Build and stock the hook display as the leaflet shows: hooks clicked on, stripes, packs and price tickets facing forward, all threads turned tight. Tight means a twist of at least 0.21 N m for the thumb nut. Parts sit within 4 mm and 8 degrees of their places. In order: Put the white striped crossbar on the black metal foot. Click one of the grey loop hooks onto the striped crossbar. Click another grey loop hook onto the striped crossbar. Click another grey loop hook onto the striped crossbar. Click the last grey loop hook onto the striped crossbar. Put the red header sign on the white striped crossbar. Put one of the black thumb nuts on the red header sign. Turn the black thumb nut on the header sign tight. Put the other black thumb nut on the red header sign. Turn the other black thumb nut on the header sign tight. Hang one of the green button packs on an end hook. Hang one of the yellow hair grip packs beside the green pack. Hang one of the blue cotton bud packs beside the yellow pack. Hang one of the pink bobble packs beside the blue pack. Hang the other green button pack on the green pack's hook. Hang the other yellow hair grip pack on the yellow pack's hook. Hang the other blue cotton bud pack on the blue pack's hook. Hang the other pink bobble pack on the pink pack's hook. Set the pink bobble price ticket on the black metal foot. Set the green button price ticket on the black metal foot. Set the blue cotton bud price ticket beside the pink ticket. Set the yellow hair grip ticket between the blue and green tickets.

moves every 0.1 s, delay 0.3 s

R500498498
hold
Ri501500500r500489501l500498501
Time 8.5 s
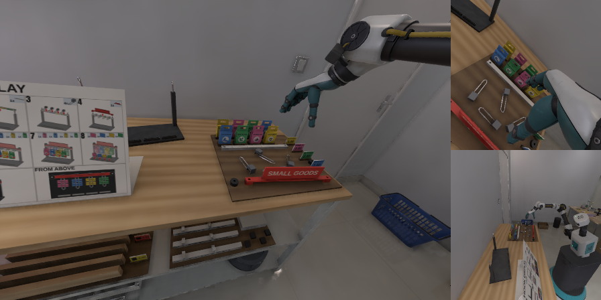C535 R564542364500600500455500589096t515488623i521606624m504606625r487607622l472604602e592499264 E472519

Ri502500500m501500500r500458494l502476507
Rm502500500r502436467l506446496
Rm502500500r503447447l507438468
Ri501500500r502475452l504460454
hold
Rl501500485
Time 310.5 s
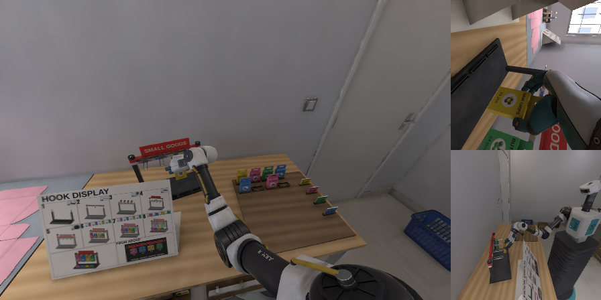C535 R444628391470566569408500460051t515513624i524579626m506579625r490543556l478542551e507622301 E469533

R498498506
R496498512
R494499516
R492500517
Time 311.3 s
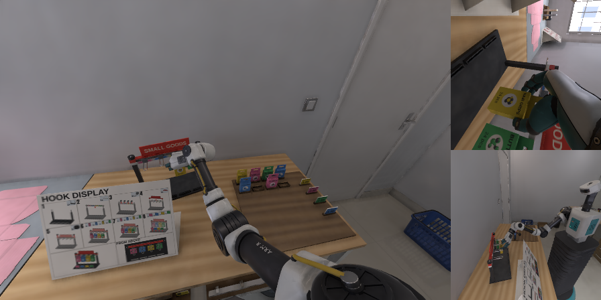C535 R441629400470566569409500459051t515513624i524579626m506579625r490543556l478542551e505614307 E469533

hold
hold
hold
hold
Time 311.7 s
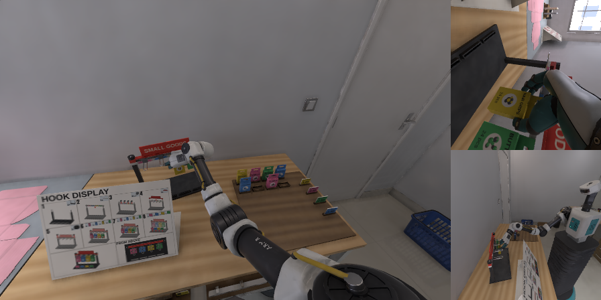C535 R440630402470566569409500459051t515513624i524579626m506579625r490543556l478542551e504613309 E469533

R499498499
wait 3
Rt500505500i500497500m500498500
R499499498t499500500i500499500m500499500
R499500498t500498500i500502500m500502500
Rt500496500i500504500m500504500
R500498498i500504500m500504500
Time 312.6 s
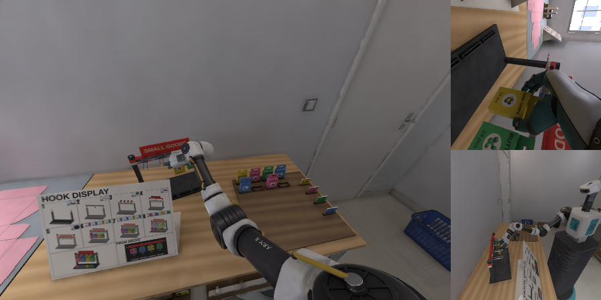C535 R440630402470566569409500459053t515512625i524579626m507580625r490543556l478542551e504612309 E469533

R501495497i500503500
R502492494m500503500
R503490491i500501500r500500501
R504486491m500501500r500500503l500499504
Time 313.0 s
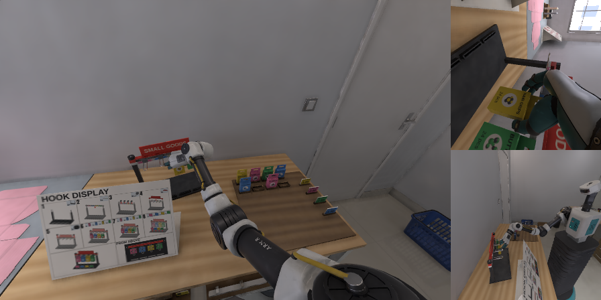C535 R440630401470566569409500459060t515508625i524583626m507583625r490543556l478542551e504613308 E469533

R504483492t500501500r500500504l500499503
R503488495r500497506l501498506
Rr500498505l501499504
R500498499r500500503l500500503
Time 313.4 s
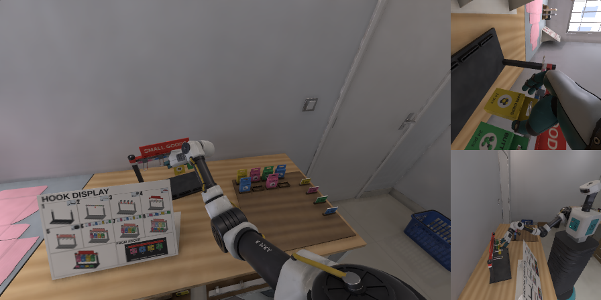C535 R442625399470566569409500460061t515508625i524584626m507585625r490543559l478541554e505614307 E469533

Rr500500502l500500502
Rr500500502
Rr500499502
R500498498500499500500t500511500i500489500m500488500r500499502l500500501
R500498499500498500500
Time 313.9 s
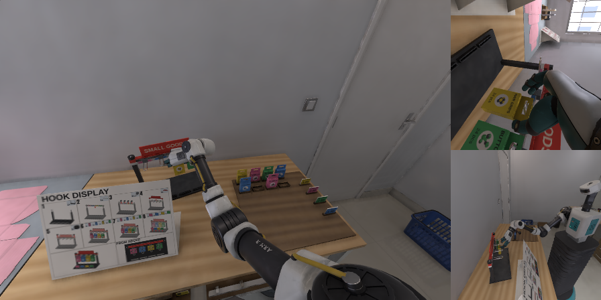C535 R442624398470566569409500459060t515509625i524584626m507585625r490541565l479539559e505614307 E469533

R500497500500497500500t500511500i500489500m500488500
R499497500500497500500t500505500i500494500
R499497500500497500500t500503500i500495500m500496500
R499497500500497500500t500503500
R499497500501497500500t500503499i500497499
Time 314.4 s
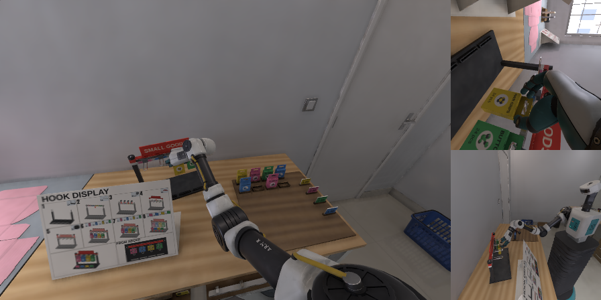C535 R442624399468566568410500457038t515520625i524573626m507572625r490540566l478539559e505613309 E469533

R500498500500497500500t500511498i499495499m500495499r500501498l501500499
R500498500500498500500t500502500i500501500m499500500r500501500l501500500
R500497500500498500500i500502500m500501500
R498497501500498500500r500500501
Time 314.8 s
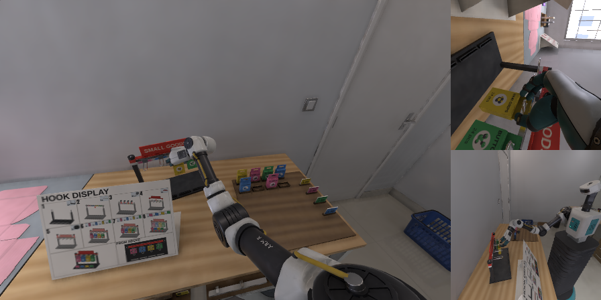C535 R441623399465566567412500453030t515523624i524568625m507569625r490540566l478540559e506612310 E469533

R497498504i500501500
R496499505t500499500
R497499505
R497498505
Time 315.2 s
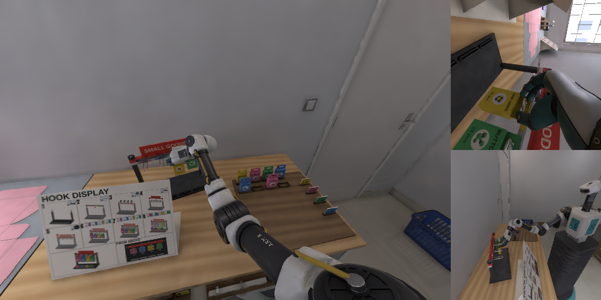C535 R441623400463566565413500450029t515525624i524569625m506569625r490541566l479540559e506610312 E469533

R497498504
R497498503
R498498501
R500498498
